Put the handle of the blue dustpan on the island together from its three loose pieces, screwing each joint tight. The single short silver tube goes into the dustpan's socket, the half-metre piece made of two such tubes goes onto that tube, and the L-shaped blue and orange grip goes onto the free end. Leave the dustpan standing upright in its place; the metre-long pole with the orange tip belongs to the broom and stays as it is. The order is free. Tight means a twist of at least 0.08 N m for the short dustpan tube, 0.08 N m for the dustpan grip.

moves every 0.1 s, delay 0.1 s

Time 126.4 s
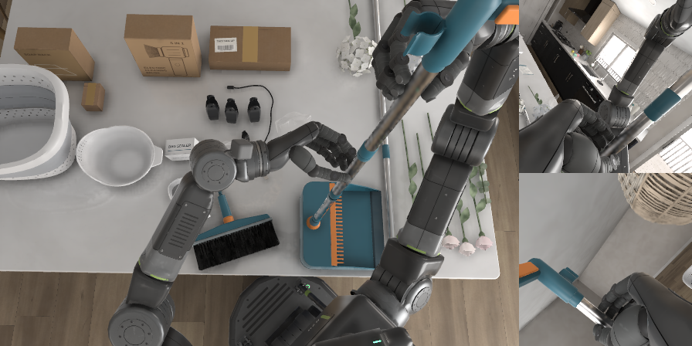C574 R543597300462488408409486540014t515531624i521562625m504559626r488557622l473558609e599684319 L541669301587521456455503411017t515473625i522440625m504442626r487447622l472445609e454698239

Lt500506500i500492500m500489500r500493499l500490500
Lt500504500i500492500m500490500r500488500l500486500
Lt500501500
Li500497500r500490501l500492500
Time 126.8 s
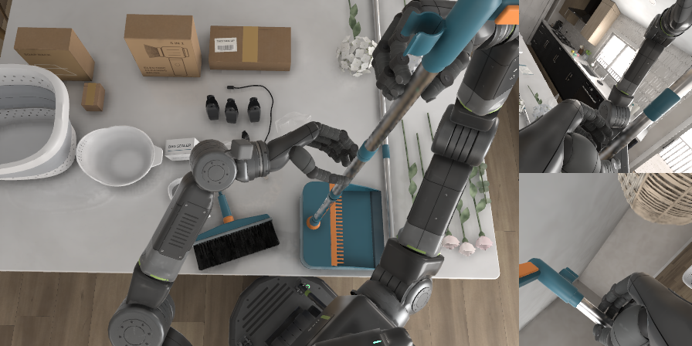C574 R543597300462488408409486540014t515531624i521562625m504559626r488557622l473558609e599684319 L541669301587521456454503411031t515477624i522432625m504431626r487436621l473432609e454698239

hold
Lt500499500
L498500499
L495501500
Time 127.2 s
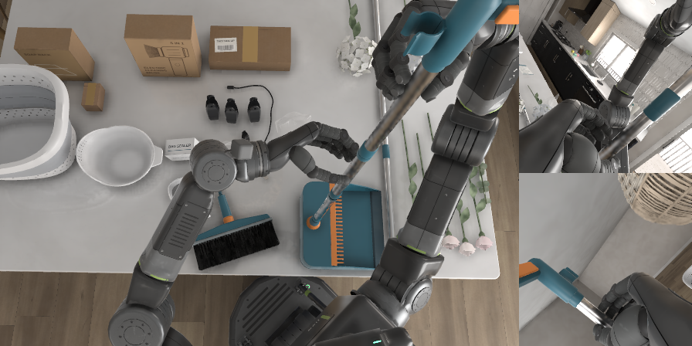C574 R543597300462488408409486540014t515531624i521562625m504559626r488557622l473558609e599684319 L541669301587521456454503411031t515476625i522431625m504431626r487430622l473428609e454698239

L489501503t500501500i499498500m500498500r500498500l500498500
L482503507
L479507510502500500500t500502500
L480514511504500502500i500499500
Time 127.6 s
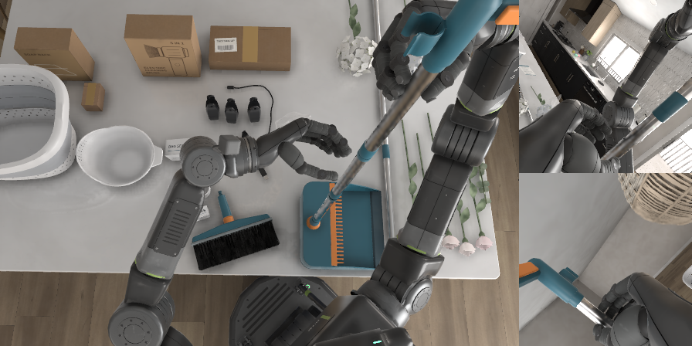C574 R543597300462488408409486540014t515531624i521562625m504559626r488557622l473558609e599684319 L536671303587521456455503411033t515477625i521429625m504429626r487428622l473426609e454699239

L485522510507500504500t501500500i500501500m500501500r500501500l500501500
L493531509511499506500t500499500e496511502
R500499498 L500537507513499508500t500497500r500502500l500502500e494511499
L504541506515498509500t500493498i500503499m500502499e493507498
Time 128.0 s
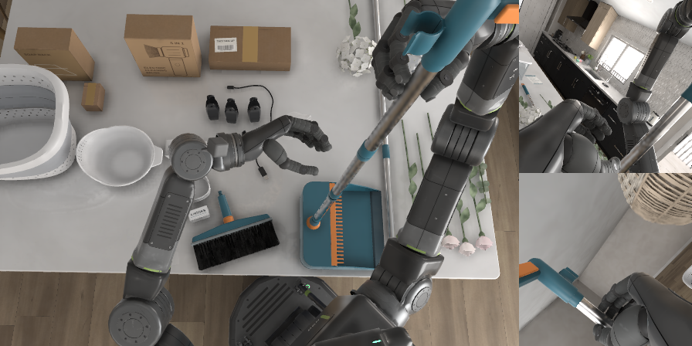C574 R543597300462488408409486540014t515531624i521562625m504559626r488557622l473558609e599684319 L531682309586532460455511411032t515477625i521430625m504430626r487429622l473427609e452704241

L506544505516498510500t500499500i500501500m500501500r500503500l500503500e492509497
L507545505517498510500t500496499i500503499m500502499e493512499
L507545505517499510500t500502501i500500501m500501500r500502500e495515501
L507545506517499510500t500501500r500502500l500502500e495516500
